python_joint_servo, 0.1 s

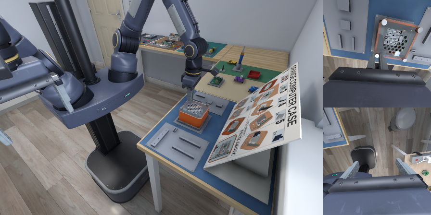R joints 5 1 2 108 -21 72 4, 362 -300 273, 0 0 -100, 0 -100 0, 110. L joints -16 38 -21 105 -12 39 17, 453 211 83, 0 0 -100, 15 -99 0, 10. Torso joints 532. Base. Camera 716 -312 484, -50 60 -62, 78 62 -4
right.servo_j([0.091, 0.017, 0.035, 1.877, -0.369, 1.250, 0.063])
right.gripper.move(0.110)
left.servo_j([-0.277, 0.657, -0.363, 1.841, -0.206, 0.685, 0.297])
left.gripper.move(0.010)
torso.move(0.532)
base.move(0.000, 0.000, 0.000)

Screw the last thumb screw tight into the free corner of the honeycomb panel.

left.servo_j([-0.173, 0.639, -0.226, 1.840, -0.343, 0.700, -0.132])
left.gripper.move(0.001)
